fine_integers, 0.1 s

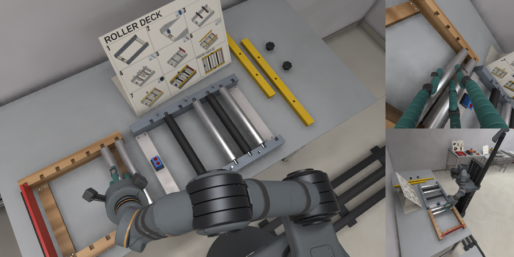R 522 312 916, 64 1 -77, 77 2 64, 40. Base. Camera 252 252 1783, 32 -23 -92, -49 -87 5
52234,31156,91577,18005,18427,6577,3987,0,0,0

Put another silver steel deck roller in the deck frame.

52234,31155,91077,18002,18471,6645,3987,0,-8,0
